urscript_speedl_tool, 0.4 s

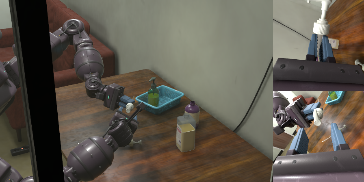R -49 856 1513, 10 14 99, 85 50 -15, 52. L -37 866 1630, 87 21 -46, -28 96 -9, 9. Camera 1115, -1 44 90, 100 1 0

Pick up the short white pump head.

speedl(in_tool([0.014, -0.004, 0.080, -0.06, 0.01, -0.03]), a=5) # right
rq_move(113) # right
speedl(in_tool([0.000, 0.000, 0.000, 0.00, 0.00, 0.00]), a=5) # left
rq_move(255) # left
